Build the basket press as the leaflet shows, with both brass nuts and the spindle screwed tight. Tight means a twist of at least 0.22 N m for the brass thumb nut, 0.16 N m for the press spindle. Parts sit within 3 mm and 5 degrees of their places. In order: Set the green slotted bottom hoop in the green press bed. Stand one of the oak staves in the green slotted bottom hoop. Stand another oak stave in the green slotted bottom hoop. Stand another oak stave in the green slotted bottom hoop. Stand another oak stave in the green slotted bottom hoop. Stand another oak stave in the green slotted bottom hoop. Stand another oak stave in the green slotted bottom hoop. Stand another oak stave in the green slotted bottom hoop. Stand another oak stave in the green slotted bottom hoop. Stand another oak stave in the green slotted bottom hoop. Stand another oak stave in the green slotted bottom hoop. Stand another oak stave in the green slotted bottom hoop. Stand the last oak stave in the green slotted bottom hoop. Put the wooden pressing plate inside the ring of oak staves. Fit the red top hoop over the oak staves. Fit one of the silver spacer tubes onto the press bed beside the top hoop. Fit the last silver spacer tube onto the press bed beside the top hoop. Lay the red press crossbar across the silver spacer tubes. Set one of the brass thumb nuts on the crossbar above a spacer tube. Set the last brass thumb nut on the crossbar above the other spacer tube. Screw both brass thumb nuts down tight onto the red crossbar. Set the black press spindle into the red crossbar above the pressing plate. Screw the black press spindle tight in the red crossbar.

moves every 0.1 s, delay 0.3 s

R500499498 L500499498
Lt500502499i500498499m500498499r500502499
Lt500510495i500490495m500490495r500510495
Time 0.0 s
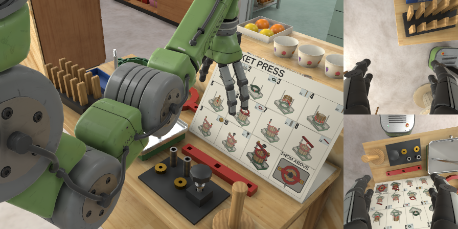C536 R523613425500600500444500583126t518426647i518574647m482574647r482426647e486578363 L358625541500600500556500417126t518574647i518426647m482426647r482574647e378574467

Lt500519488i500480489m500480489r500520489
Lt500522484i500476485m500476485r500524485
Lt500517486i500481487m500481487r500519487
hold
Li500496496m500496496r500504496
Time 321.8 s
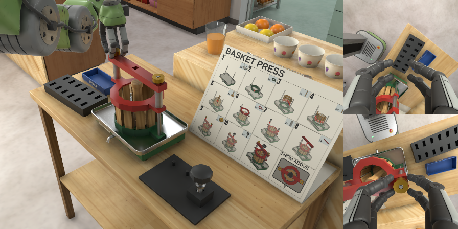C536 R455623503500600500455500589027t518478646i518522646m482522647r482479646e442575428 L398615526500600499527501596032t518524647i518476646m482476647r482524647e373576457

Rt500504500i500496500m500495500r500504500
Rt500504500i500496500m500495500r500504500
Rt500504500i500496500m500494500r500504500
Rt500505500i500500501m500500499r500499500
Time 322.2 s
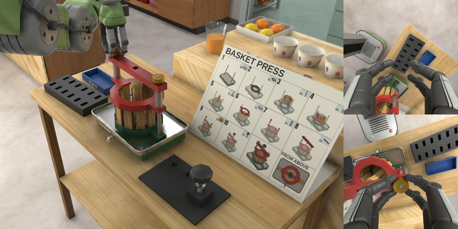C536 R455623503500600500455500589017t518484646i518517646m482516647r482483646e442575428 L398615526500600499527501596032t518524647i518476646m482476647r482524647e373576457

Rt500511495i500483492m500482491r500517492
Rt500522487i500466480m500465479r500534480
Rt500523486i500464477m500463477r500536478
R500498498500501500500t499519490i500469482m500468481r500532482
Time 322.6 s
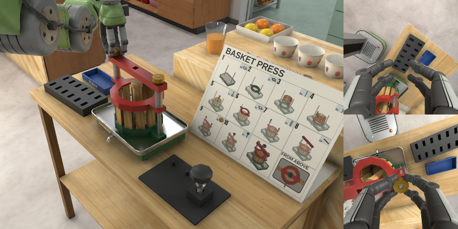C536 R455623503500600500455500589011t518488647i518515647m482513647r482485647e442575429 L398615526500600499527501596032t518524647i518476646m482476647r482524647e373576457

R500497498500508500500t499521488i500467479m500465477r500536478
R500497498500515500500t499523485i500464475m500462473r500539473
R500498498500517500500t499526483i500461471m500458469r500542470
R500498498500515500500i500461471
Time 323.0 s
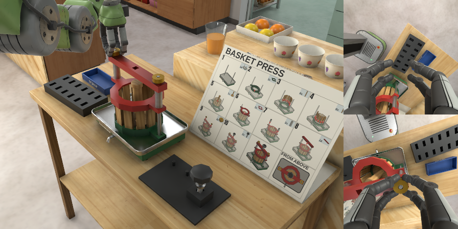C536 R455624504500600500455500589002t519492645i518510645m482510645r482488645e442576428 L398615527500600499527501596032t518524647i518476646m482476647r482524647e373576457

R500497496500509500500t498514491
Ri500463472
Rr500540471
Rt498514490
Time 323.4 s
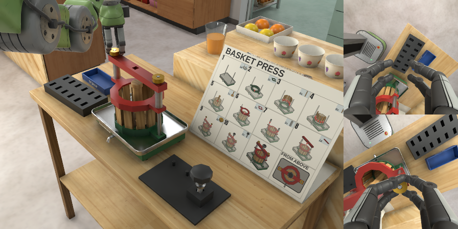C536 R455624504500600500475500597000t520502639i518508644m482508645r482489645e442576429 L398616527500600499527501596032t518524647i518476646m482476647r482524647e372576457

R499497496500502500500i500462471
R499497496500508500500
R499497496500512500500m500462470
R499497497500509500500m500466473
hold
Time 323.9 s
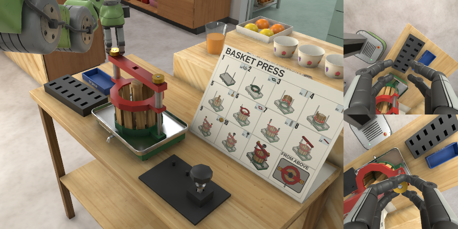C536 R455624504500600500478500597000t521502639i518509645m482507645r482490645e442576429 L398615527500600499527501596032t518524647i518476646m482476647r482524647e372576457

R499497497500502500500
hold
Ri500462471m500466473r500537472
Rt497507495i500472481m500476483r500528482
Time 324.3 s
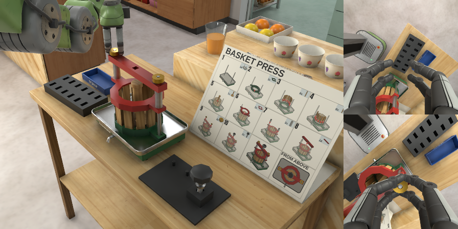C536 R455624504500600500488500599000t522502639i518509645m482503643r482492644e442576429 L398615527500600499527501596032t518524647i518476646m482476647r482524647e372576457

Rt497491503i500494495m500499497r500506496
Rt497478507i500511501m500516503r500488502
Rt497476508i500515502m500519504r500486502
Rt497476507i500515503m500521504r500485502
Rt497486503i500508501m500517502r500492501
Rt499499500i500501500m500504500r500498500
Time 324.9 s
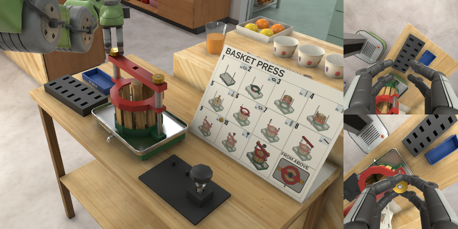C536 R455624504500600500489500599000t521496641i518511644m482506643r482489645e442576429 L398615527500600499527501596032t518524647i518476646m482476647r482524647e372576457

R500500499500499500500t500504499m500498500r500501500
R500498499500495500500t501505499m500495500r500502500
R500495498500489500500
R500494497500476500500i500499500
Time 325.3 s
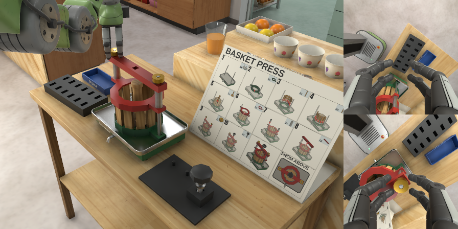C536 R455623503500600500490500599035t518472648i518524647m482527647r482476647e442576429 L398615526500600499527501596032t518524647i518476646m482476647r482524647e373576457

R500496497500463500500t500501500
R500498498500457500500
R500499499500460500500
R500502499500475500500
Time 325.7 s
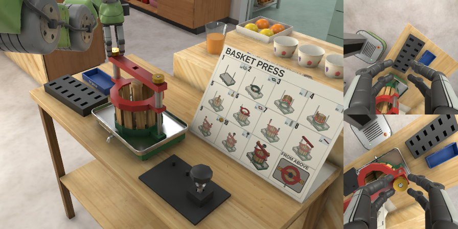C536 R455622504500600500471500596029t519477647i518523646m482522647r482478647e442575429 L398615526500600499527501596032t518524647i518476646m482476647r482524647e373576457

R500505498500491500500
R500504498
hold
hold
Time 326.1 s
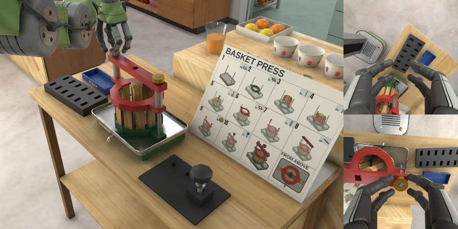C536 R455622504500600500426500568028t519478647i518522646m482522647r482478647e442574429 L398615526500600499527501596032t518524647i518476646m482476647r482524647e373576457

Rt500503500i500498500m500497500r500503500
Rt500505500i500495500m500494500r500505500
Rt500505500r500505500
Rt500505500i500495500m500494500r500505500
Rt500505500i500495500m500494500r500505500
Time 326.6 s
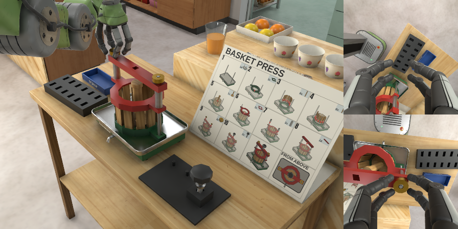C536 R455623503500600499426500567027t519479647i518522646m482521647r482479647e442574429 L398615526500600499527501596032t518524647i518476646m482476647r482524647e373576457

Rt500505500i500495500m500494500r500505500
Rt500501500i500495500m500500499r500505500
Rt500500499i500495500m500500499r500505500
Ri500494500r500506500
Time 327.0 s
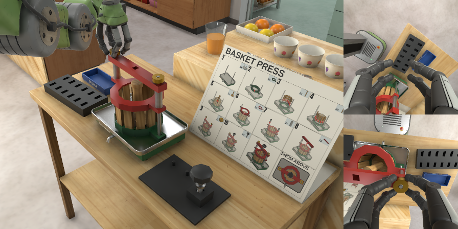C536 R455623503500600499426500567015t519485647i518516647m482516647r482485647e442574429 L398615526500600499527501596032t518524647i518476646m482476647r482524647e373576457

Ri500494499r500507499
Ri500493499r500508499
Ri500492499
Rt500505498i500489495m500491496r500512495
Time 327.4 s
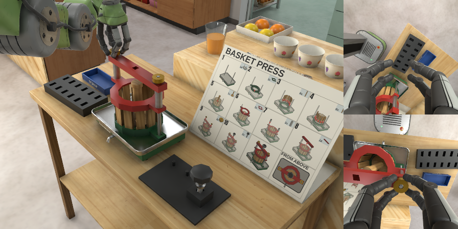C536 R455623503500600500426500567011t519485647i518512648m482516647r482488648e442574429 L398615526500600499527501596032t518524647i518476646m482476647r482524647e373576457

Rt500518492i500472484m500473487r500529483
Rt500529484i500458469m500459474r500543468
Rt499529482i500455464m500456469r500547463
R499498498501501500500i500455465m500461471
R500497497501507500500t497521486m500464473
R500497497500514500500
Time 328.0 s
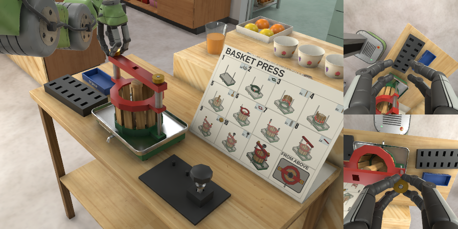C536 R455623504500600499426501567000t520494643i518509646m482508644r482492647e442575429 L398615527500600499527501596032t518524647i518476646m482476647r482524647e373576457

R500497497500516500500
R500497497500515500500
R500497497500510500500
hold
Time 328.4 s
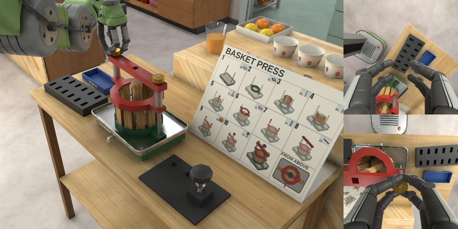C536 R455624504500600500433500574000t521498642i518507646m482505643r482493646e442575429 L398615527500600499527501596032t518524647i518476646m482476647r482524647e372576457

hold
R500497497500509501500
R500497497500515501500
R500497497500513500500
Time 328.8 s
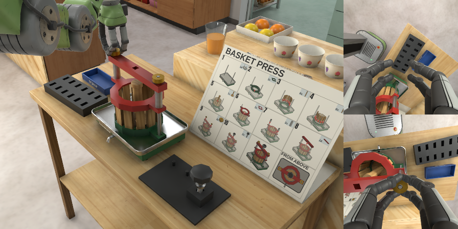C536 R455624504500600500442501582000t522498642i518506645m482506643r482494646e441575429 L398615527500600499527501596032t518524647i518476646m482476647r482524647e372576457

Rt496522485i500458466m500462472r500542466
hold
hold
Rt498519488i500462471m500465476r500537471
